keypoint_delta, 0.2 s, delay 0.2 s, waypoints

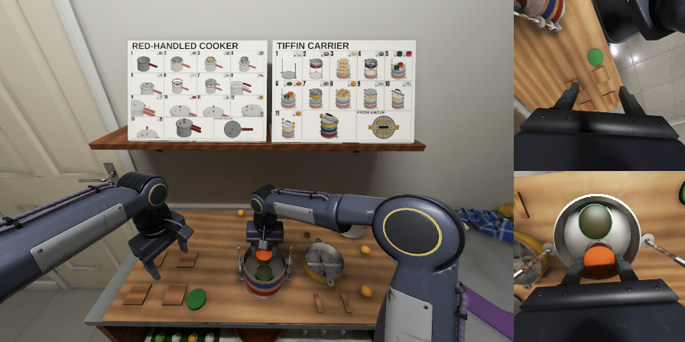R 24 547 390, 0 100 0, -100 0 2, 57. L -221 440 288, 0 100 0, -50 0 -87, 74. Base. Head 0 31. Camera 653, 0 51 86, 100 0 0

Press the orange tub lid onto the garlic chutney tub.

R500514500492500500511501499 L500500500 B500500500 E499501
